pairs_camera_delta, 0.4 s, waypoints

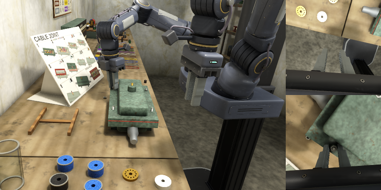R -122 -40 961, 4 92 39, 76 22 -61, 17. L 122 7 568, -10 92 38, -24 -39 89, 26. Base. Camera 427, 9 -92 -38

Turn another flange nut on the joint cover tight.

R: position x=+1 y=+0 z=+0 rotation rx=+0.0 ry=+0.1 rz=+0.0 grip=-8 | L: position x=+0 y=+0 z=+0 rotation rx=-0.1 ry=+0.0 rz=+0.0 | base forward=+0 left=+0 turn_left=+0.0
